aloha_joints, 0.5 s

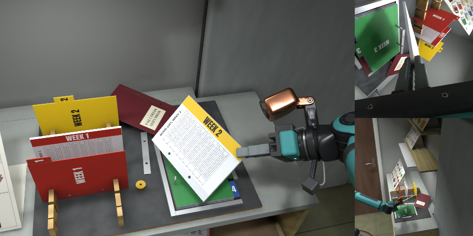R joints 65 -12 120 62 78 -49, 433 -350 992, 81 31 -50, 18 68 71, 5. Base. Camera 294 137 1572, 38 -59 -71, -81 -58 5
[1.141, -0.204, 2.090, 1.084, 1.360, -0.850, 0.05, 0.000, 0.000, 0.000]

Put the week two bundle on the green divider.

[1.191, -0.185, 2.323, 1.533, 1.328, -0.688, 0.00, 0.000, 0.000, 0.000]
